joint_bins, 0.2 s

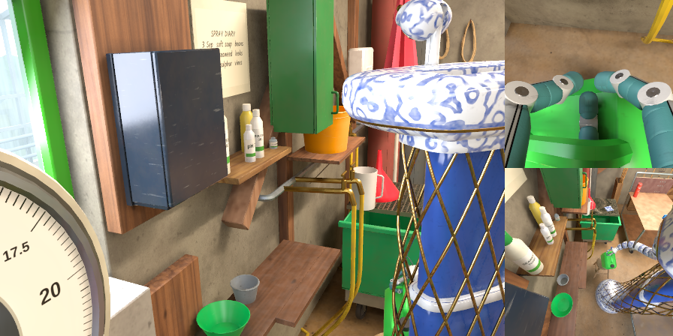R joints 12 -6 19 22 -88 23 -145, 431 -179 835, 34 70 -63, 49 -70 -51, 11, tips 0 -15 147, 12 7 147, -10 5 145. Torso joints 869. Camera -986 905 1921, 92 -28 -28, -31 -95 -5

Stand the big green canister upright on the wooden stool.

126 128 127 127 127 128 125 18 128 128 128 128 128 128 127 128 129 128
